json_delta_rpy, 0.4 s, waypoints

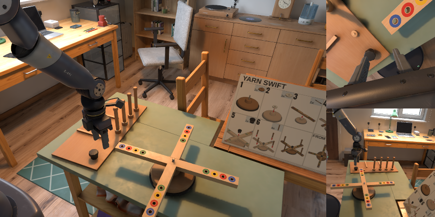R 442 -56 110, 0 -1 -100, -33 -95 1, 52. Base. Camera -12 -517 682, 74 35 -57, 45 -89 2

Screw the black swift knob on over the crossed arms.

{"arm": {"position": {"x": -9.1, "y": 42.2, "z": -13.3}, "rotation": {"roll": 0.6, "pitch": -0.3, "yaw": 9.6}}}
